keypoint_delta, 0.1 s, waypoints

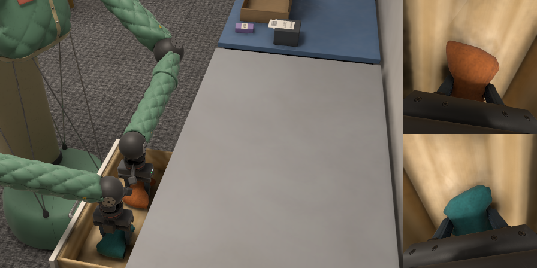R -271 1246 1023, 0 100 0, 97 0 -22, 66. L -223 1247 1228, 0 100 1, -98 0 22, 55. Base. Camera 1919, 0 63 78, 100 1 0

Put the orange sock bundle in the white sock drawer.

R500499500470501506531500494 L500498500470500507530500493 B500500500
